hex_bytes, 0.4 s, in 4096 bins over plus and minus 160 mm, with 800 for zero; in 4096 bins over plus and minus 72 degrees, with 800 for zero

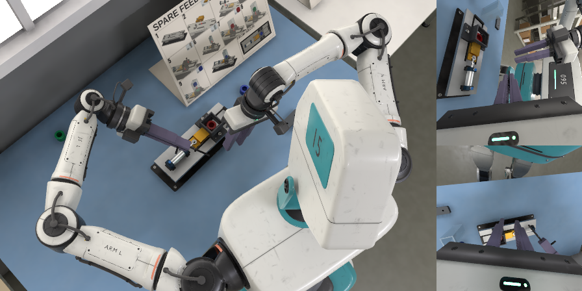R 84 1022 432, -21 97 -12, -83 -24 -50, 30. L -46 1006 415, 87 46 -20, 44 -89 -10, 4. Base. Camera 1197, 4 92 38, 100 -4 0

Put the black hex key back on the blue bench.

83C93D7A682A78D64FC4E7607E97BC7507FC7FFFF0800800800
